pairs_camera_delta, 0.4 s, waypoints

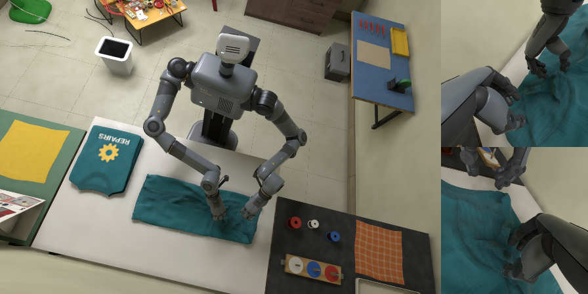R -14 316 1240, -12 39 91, 40 86 -31, 34, tips 17 21 124, 26 72 125, 6 72 124, -15 73 121. L 127 303 1198, -19 45 87, 59 -66 47, 27, tips 17 -25 124, 25 -68 125, 6 -68 125, -14 -68 121. Base. Camera 1324, 13 -38 -92

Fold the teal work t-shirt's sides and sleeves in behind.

R: position x=-1 y=+13 z=+27 rotation rx=-0.3 ry=+0.2 rz=-0.1 grip=+1 thumb thumb_x=+0 thumb_y=+0 thumb_z=+0 index index_x=+0 index_y=+0 index_z=+0 middle middle_x=+0 middle_y=+0 middle_z=+0 ring ring_x=+0 ring_y=+0 ring_z=+0 | L: position x=+0 y=+0 z=+0 grip=-1 thumb thumb_x=+0 thumb_y=+0 thumb_z=+0 index index_x=+0 index_y=-1 index_z=+0 middle middle_x=+0 middle_y=+0 middle_z=+0 ring ring_x=+0 ring_y=+0 ring_z=+0 | base forward=+0 left=+0 turn_left=+0.0
